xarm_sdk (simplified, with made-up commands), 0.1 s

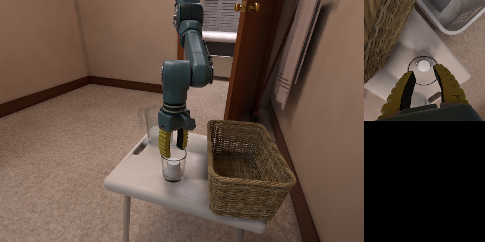R 353 72 523, 0 0 -100, 87 -50 0, 45. Base. Camera 805 215 871, -86 -23 -46, -28 96 4
arm.set_servo_cartesian([353.4, 72.3, 522.7, -180.0, 0.0, 60.0])
arm.set_gripper_position(420)
base.move(0.0, 0.0, 0.0)

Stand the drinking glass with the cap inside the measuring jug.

arm.set_servo_cartesian([351.8, 73.9, 522.0, -179.8, -0.1, 60.0])
arm.set_gripper_position(412)
base.move(0.2, 0.0, 0.0)
